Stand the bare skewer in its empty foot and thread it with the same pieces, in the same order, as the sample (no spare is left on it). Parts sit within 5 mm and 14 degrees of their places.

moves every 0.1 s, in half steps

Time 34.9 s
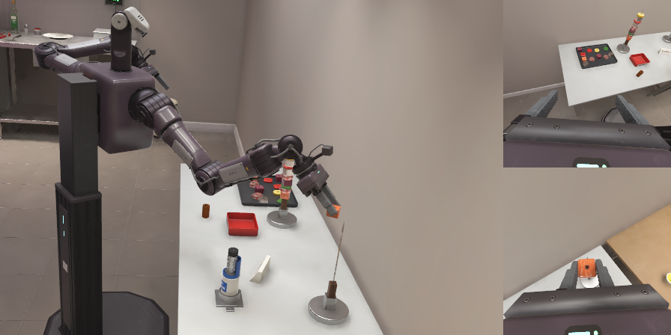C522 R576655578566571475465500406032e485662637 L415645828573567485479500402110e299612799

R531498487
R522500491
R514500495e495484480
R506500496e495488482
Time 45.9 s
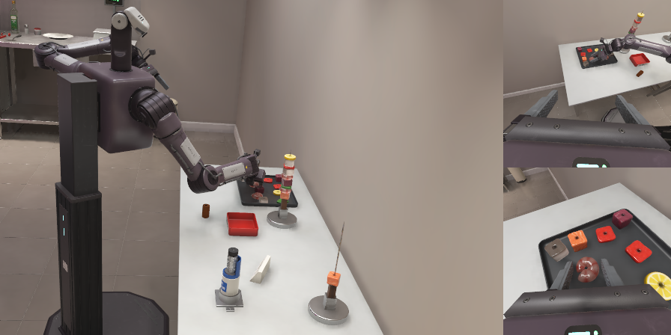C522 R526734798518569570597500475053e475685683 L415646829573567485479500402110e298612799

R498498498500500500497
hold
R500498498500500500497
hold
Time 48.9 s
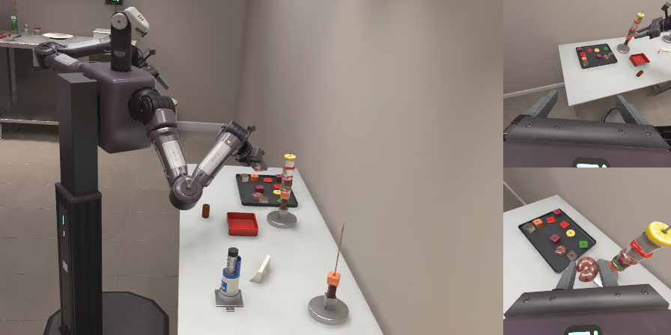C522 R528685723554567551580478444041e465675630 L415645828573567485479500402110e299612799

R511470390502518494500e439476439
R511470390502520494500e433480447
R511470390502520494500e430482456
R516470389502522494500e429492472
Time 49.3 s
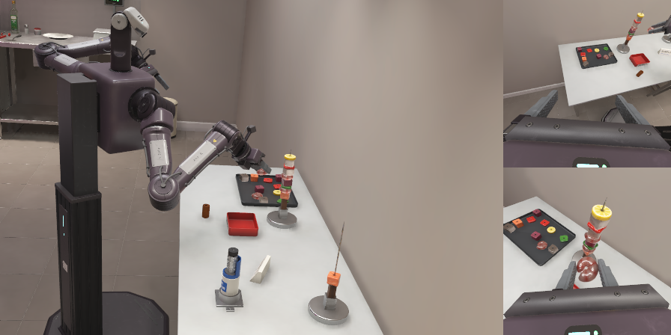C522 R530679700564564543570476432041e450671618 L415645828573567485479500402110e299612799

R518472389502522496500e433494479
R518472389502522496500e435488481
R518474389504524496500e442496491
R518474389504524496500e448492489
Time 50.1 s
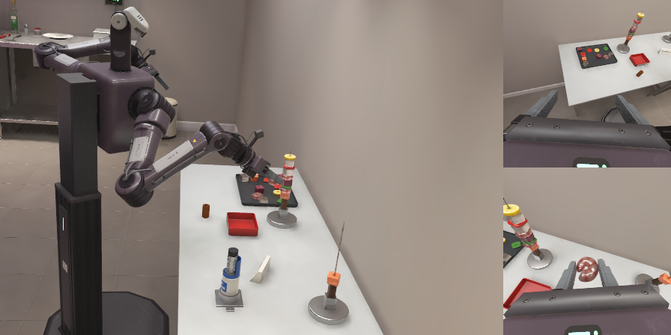C522 R540667651578558522540479411041e429667613 L415645828573567485479500402110e299612800

R527476391508528498500e500494496
R527478391508530500500e506490492
R527476391508530500500
R531476391508530502500
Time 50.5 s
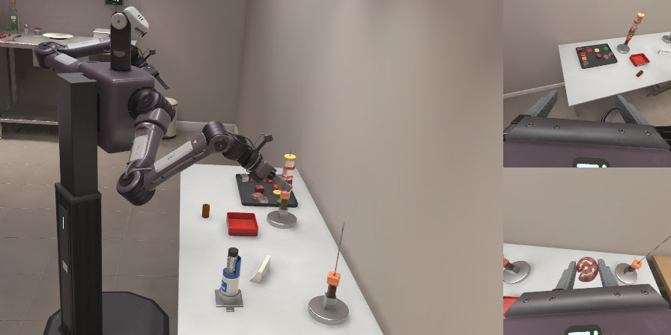C522 R546662627581557508519486403041e430665611 L415645828573567485479500402110e299612800

R533478394508532504500
R535478396508532504500
R537480396508534504500
R541480396510534506500
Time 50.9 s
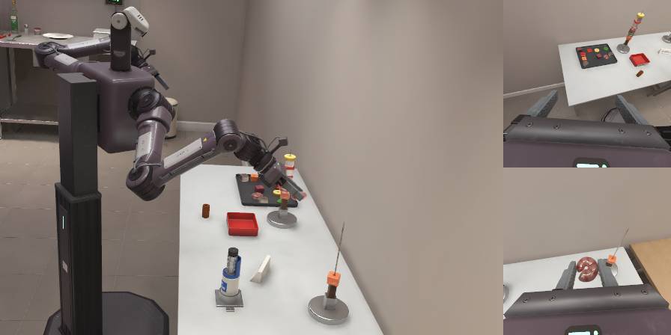C522 R555658604579561492496493400041e438658607 L415645828573567485479500402110e299612799

R543480400510534506500
R547484404510536508500e567456491
R548490414507534510500e570456497
R547494430508528508500
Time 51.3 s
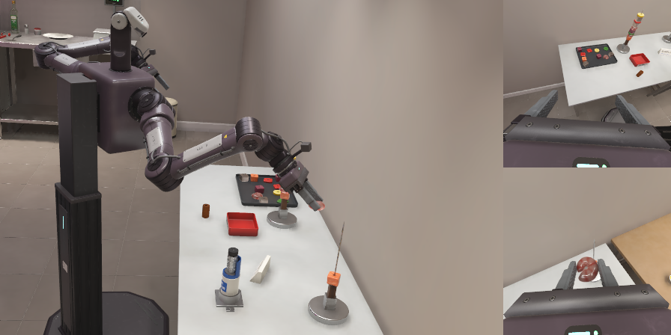C522 R565655584571567478472499404041e452648605 L415645828573567485479500402110e299612799

R536498454504518506500
R523502475502510504500
R510500491
R500498498
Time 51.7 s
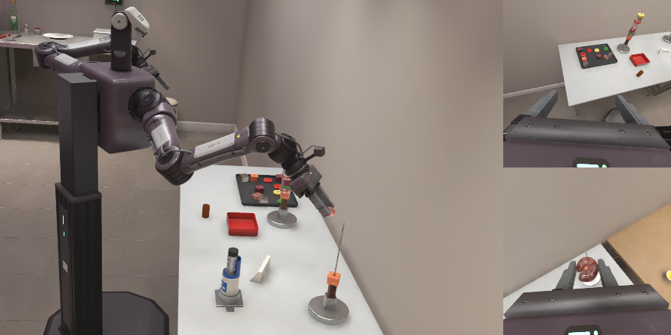C522 R570656579567570475465500406041e459643606 L415645828573567485479500402110e299612799

hold
hold
hold
hold
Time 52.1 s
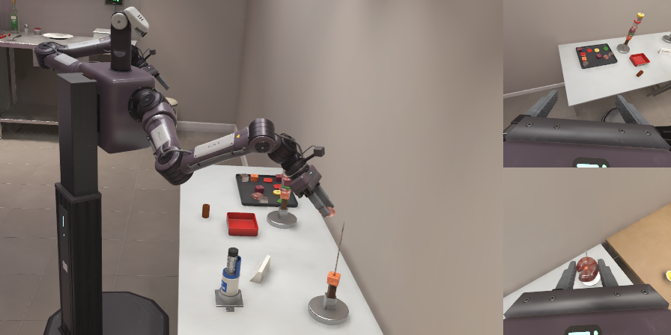C522 R570656579567570475465500406041e459643606 L415645828573567485479500402110e299612800

R496498502
R494496504
hold
hold
R498498500
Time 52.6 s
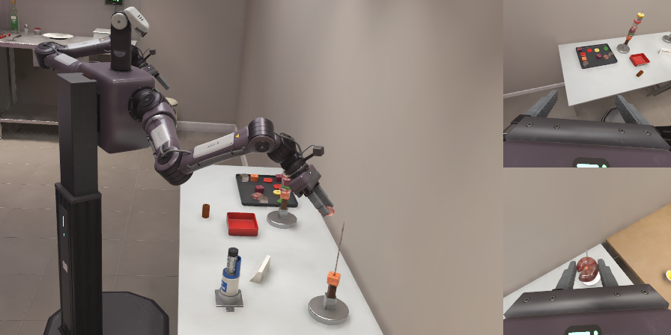C522 R570656579567569475465500406041e459643606 L415645828573567485479500402110e299612799

hold
R504498498
R514498493
R527498489
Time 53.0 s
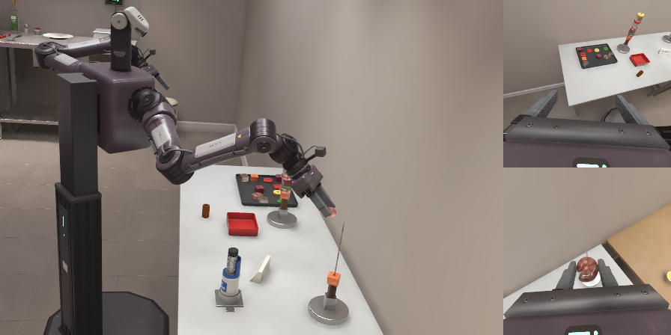C522 R571656579567570475465500406041e460642606 L415645828573567485479500402110e299612800

R535500486e530490509
R535500486e531492512
R529500487
R518498493
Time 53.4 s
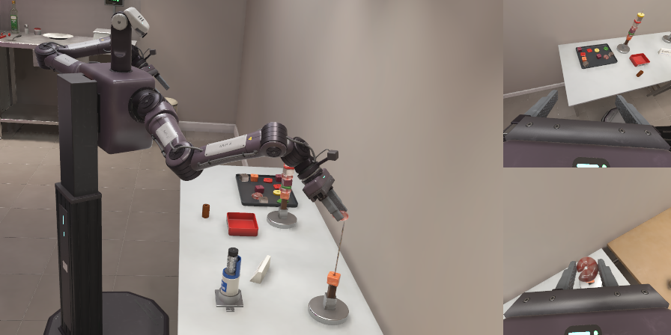C522 R580657576567570475465500406041e466639608 L415645828573567485479500402110e299612800

R510498495
R504500498
R498506500
R498510500
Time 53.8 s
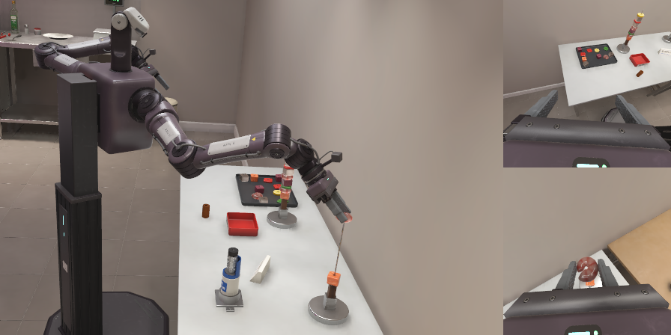C522 R582657575567570475465500406041e468638608 L415645828573567485479500402110e299612799

R498514500
R496510500
hold
R496498502
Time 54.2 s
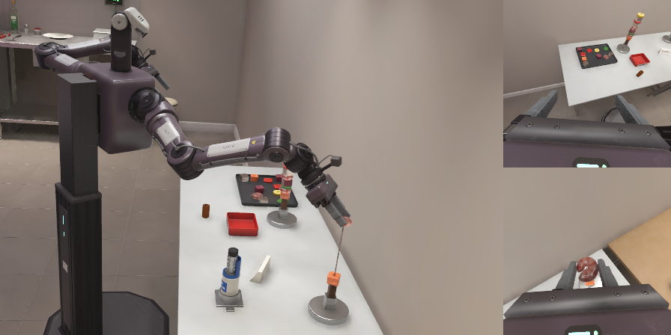C522 R582660575567570475465500406041e467639608 L415645828573567485479500402110e299612799

hold
hold
R498514500
R498536500
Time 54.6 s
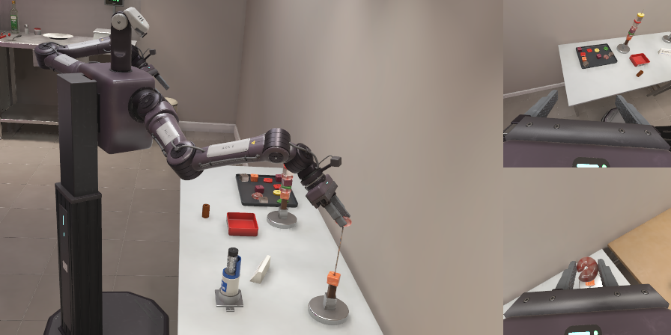C522 R582662575567569475465500406041e466639608 L415645828573567485479500402110e299612799

R496560500
R496576500
R498586500
R496588500
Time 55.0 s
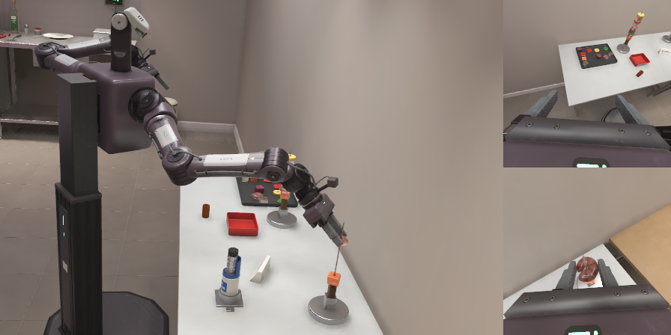C522 R582678575567570475465500406041e463644608 L415645828573567485479500402110e299612799

R496588500
R496586502
R496572502
R496552500
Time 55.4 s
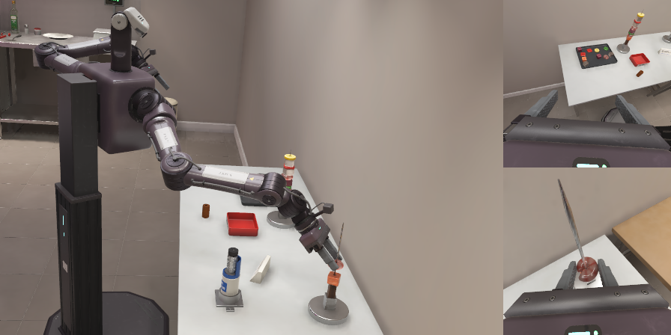C522 R582695575567570475465500406041e461648608 L415645828573567485479500402110e299612799

R496530500
R498512502
R498502500
hold
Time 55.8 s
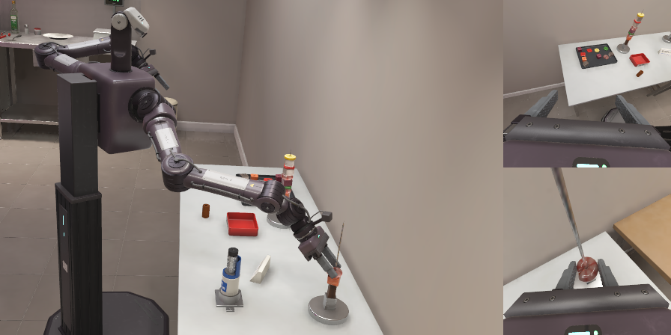C522 R582702575568569475465500406041e461649609 L415645828573567485479500402110e299612799

hold
hold
R496498500500502500508
hold
hold
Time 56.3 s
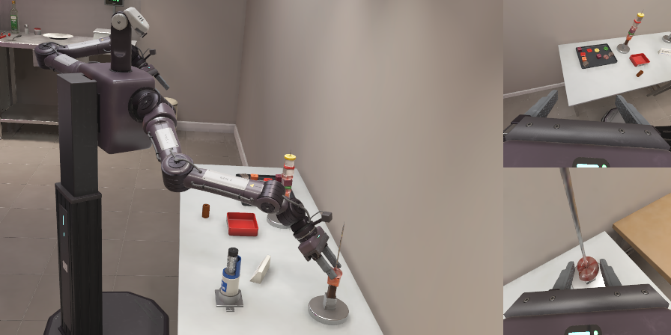C522 R582702575567569474464500407049e461649609 L415645828573567485479500402110e299612799

hold
R488494505
R471488511
R451484524
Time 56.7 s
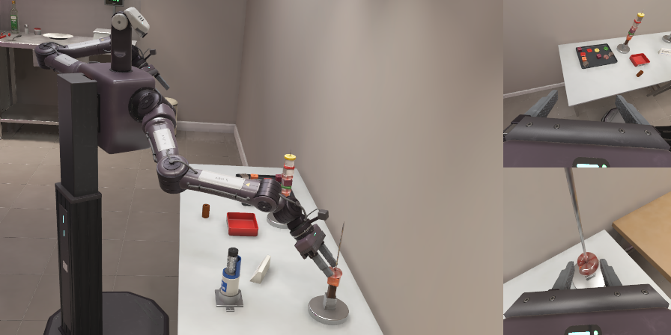C522 R578701577567570474464500407049e458650608 L415645828573567485479500402110e299612799

R432478539502500498500
R427484558504502498500
R436498579506506496500
R447512596510506496500
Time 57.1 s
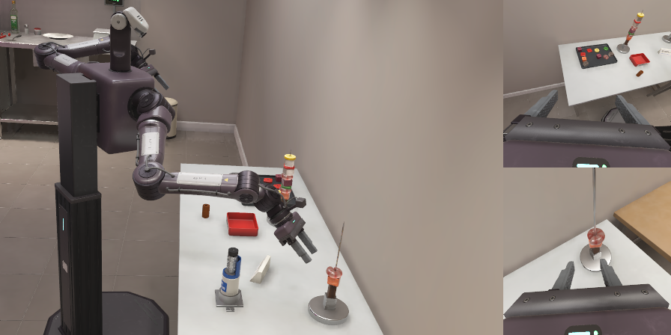C522 R564699591568569475462504408049e442657607 L415645828573567485479500402110e299612800

R451518602510506496500
R455520602510506496500e457536520
R457520602510506496500
R459518602510506496500
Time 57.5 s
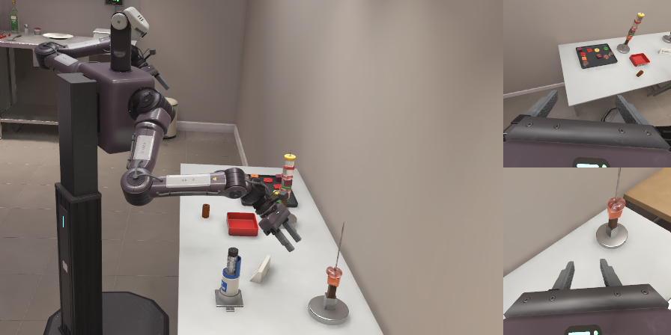C522 R554703614569569477458512410049e432664611 L415645828573567485479500402110e299612800

R459518602508506498500
R461518604508506498500
R463518604508506498500
R465518602508504498500
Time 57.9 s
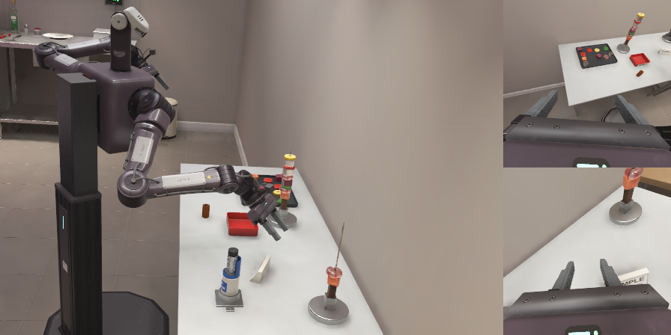C522 R546707637568569478454518413049e428668614 L415645828573567485479500402110e299612800

R465518602508504496500
R467516604506504496500
R471514605506504498500
R473514607506504500500
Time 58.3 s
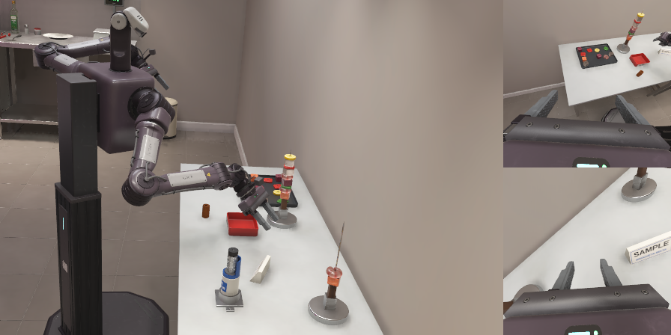C522 R539711660569569478451523416049e433665611 L415645828573567485479500402110e299612800

R473514607504504500500
R475514607504504498500
R477514607
R479512605504502500500
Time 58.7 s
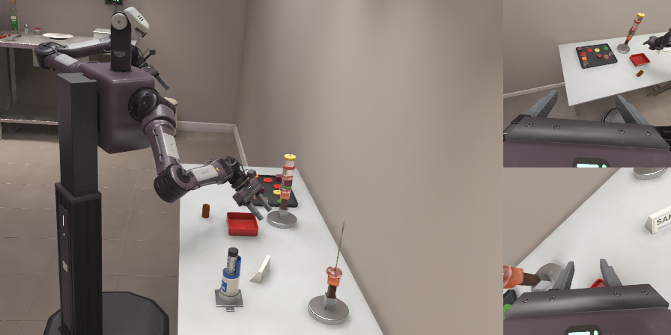C522 R534714684569569478449525418049e457661613 L415645828573567485480500402110e299612799

R481510603
R483508605502500502500
R489506608500500502500
R492506612
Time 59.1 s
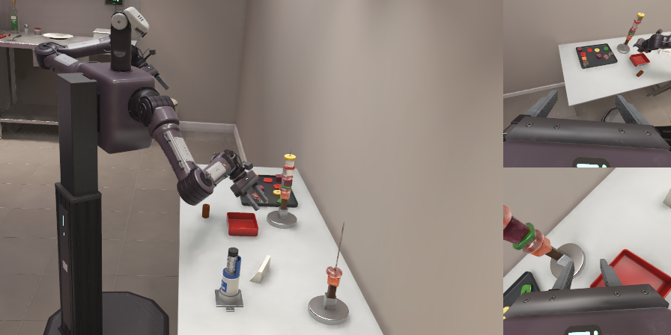C522 R531716707568569477447525419049e473669629 L415645828573567485480500402110e299612799

R496502612498498502500
R500500612498498504500
R507496610496498504500
R515494607494496504500
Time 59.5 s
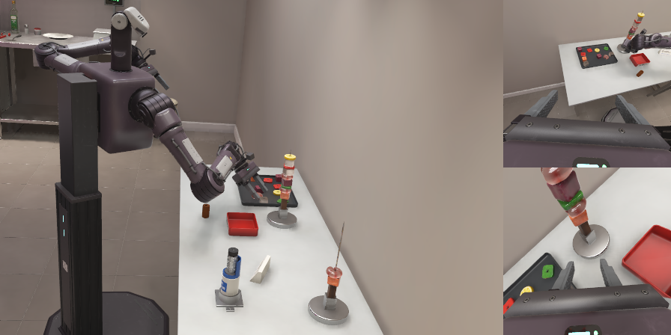C522 R532716729567570475447522418049e481678653 L415646829573567485480500402110e299612799

R523492605492494504500
R533490600488492505500
R547488594484490507500
R556494579484490507500
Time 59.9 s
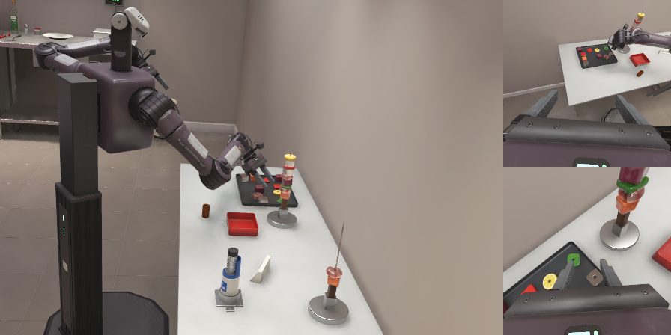C522 R541714754565570471452509413049e485677679 L415646829573567485480500402110e298612799

R561506555484490507500
R555516531486490505500
R536518508
R516516495
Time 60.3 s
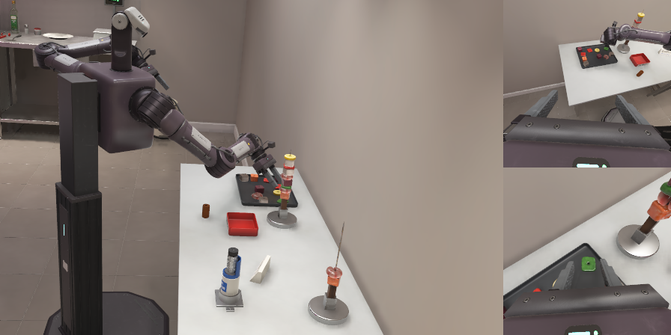C522 R551717761565569468456500410049e488671692 L415646829573567485480500402110e298612799

hold
R500502496500500500500
hold
hold
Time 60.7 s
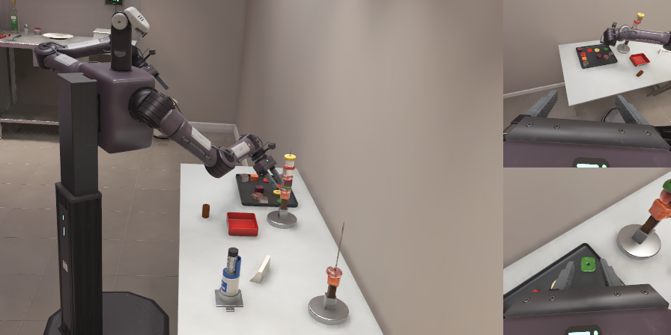C522 R551718761565569468456500410049e488671693 L415646829573567485479500402110e298612799

hold
hold
R500500494
R500500492
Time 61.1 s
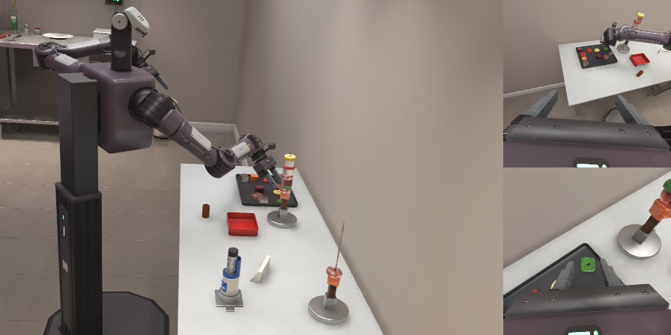C522 R551718760565569468456500410049e488671692 L415646829573567485479500402110e298612799

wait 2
R500498498
hold
R506508494500502500500
R512520491500506500500
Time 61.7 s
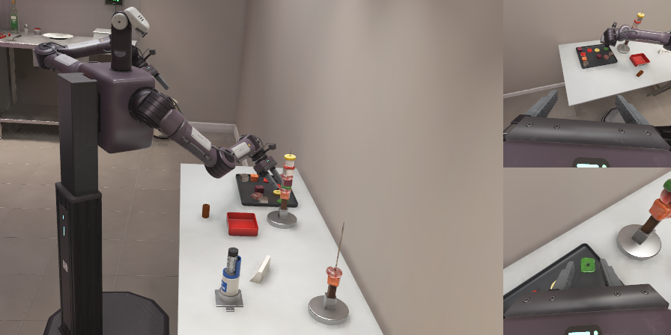C522 R552719760565569468456500410049e488671692 L415646829573567485479500402110e298612799

R517534489502510500500
R519546487502510500500
R515548489500508500500
R506540492
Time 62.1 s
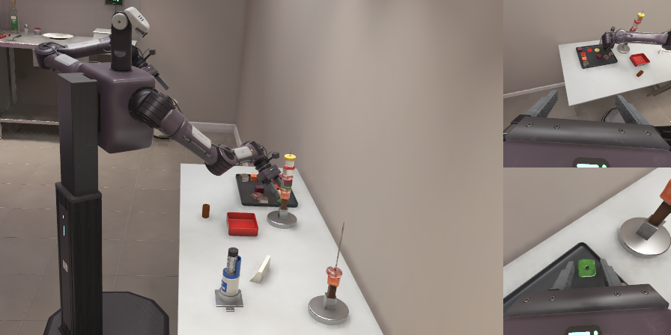C522 R555727758562569464450500413049e488670696 L415646829573567485480500402110e298612799

R500528496
R500522496
R500512498
hold
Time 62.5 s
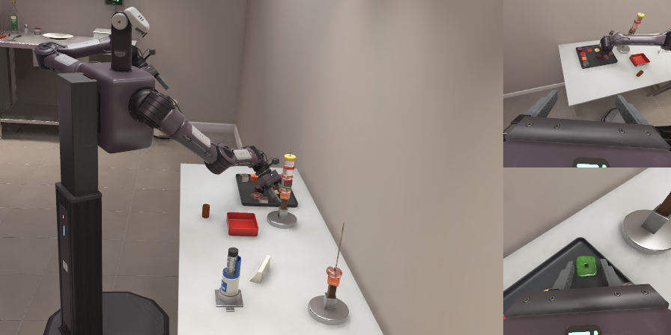C522 R556733758562569463449500414049e487670698 L415645829573567485479500402110e298612799

hold
R498500496500500500497
hold
hold
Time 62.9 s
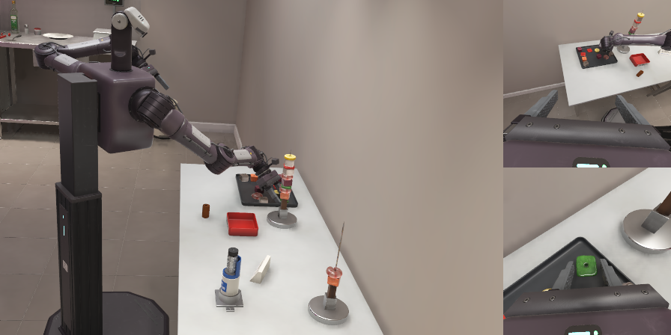C522 R556734757562569463449500414049e487670698 L415646829573567485479500402110e298612799

R500498498
R500498498500500500497
hold
R498498498500500500497
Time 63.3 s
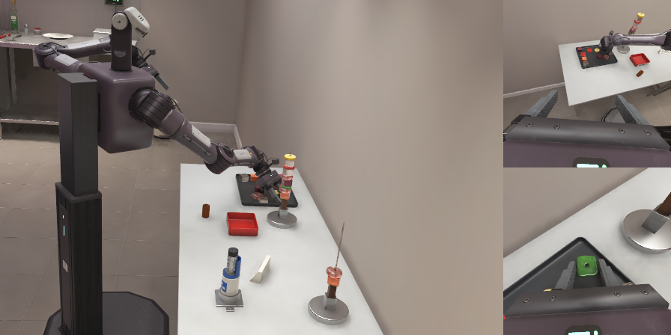C522 R556734758562569463449500414041e487670698 L415646829573567485479500402110e298612799

hold
R498498498502500500497
hold
hold
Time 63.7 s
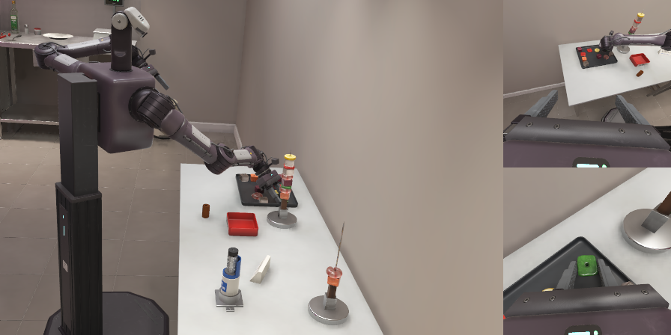C522 R556734758562570464449500414039e487670698 L415646829573567485479500402110e298612799

R500498496
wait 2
R500486496
R500468496498500500500
R502442496498498500500
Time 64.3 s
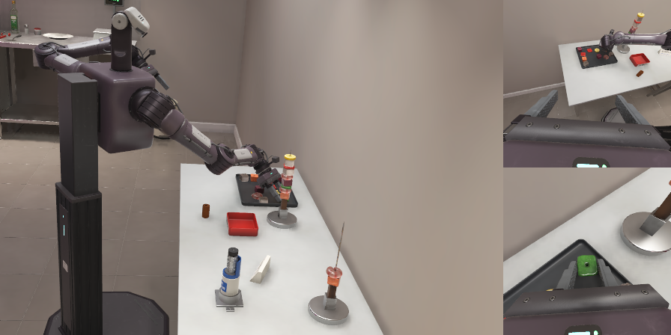C522 R556732758562569463449500414039e487670697 L415646829573567485479500402110e298612799

R504420494496496498500
R508404490494494496500
R511396489492494494500
R513392487490492494500
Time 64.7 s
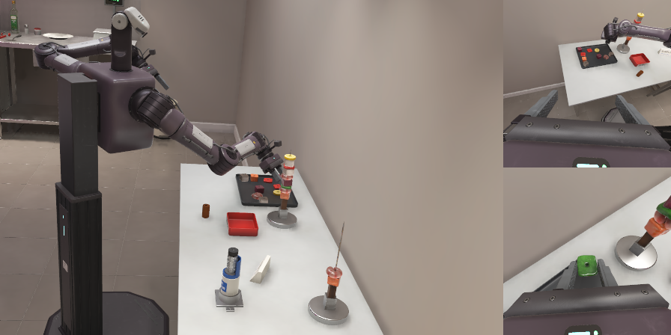C522 R557713757565567463452498412039e491668692 L415646829573567485479500402110e298612799

R515392483490490494500
R517390479488490491500
R517392475488490491500
R517394471488488491500
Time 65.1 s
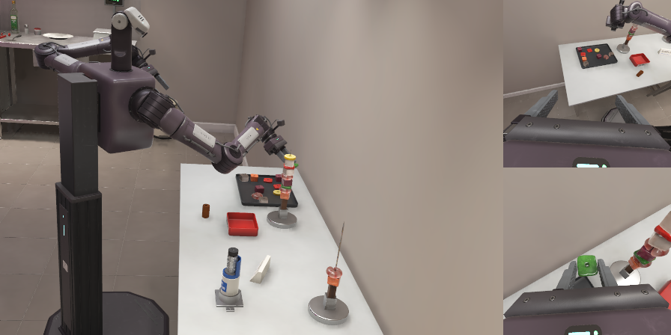C522 R561687753572559464460493409039e494664688 L415646829573567485479500402110e298612799

R516394467488488491500e519478473
R518394463488490491500
R518398457488488491500
R516402453488488491500
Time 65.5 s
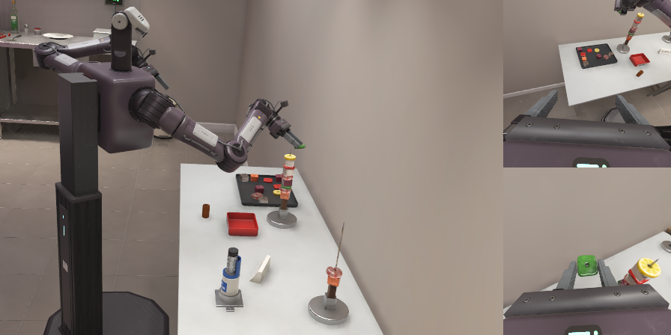C522 R565664745579551466468487406039e498660682 L415645829573567485479500402110e298612799

R517404447488490491500
R517406441488490491500
R515412437488490493500
R513418431490490494500
